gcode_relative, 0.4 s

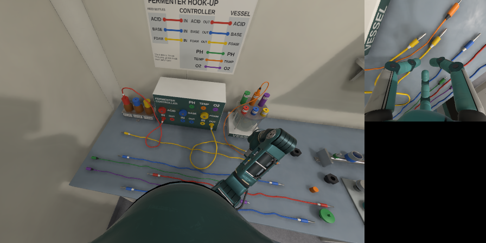R 382 -341 76, -5 -9 -99, -100 5 5, 24, tips 0 -20 152, 17 10 152, -17 10 152. Base. Camera 105 -1 695, 61 -1 -79, -1 -100 0

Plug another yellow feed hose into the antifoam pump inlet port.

G91 G1 X-5.0 Y-8.6 Z-8.8 A2.8 B-1.0 C-3.0 S24.2
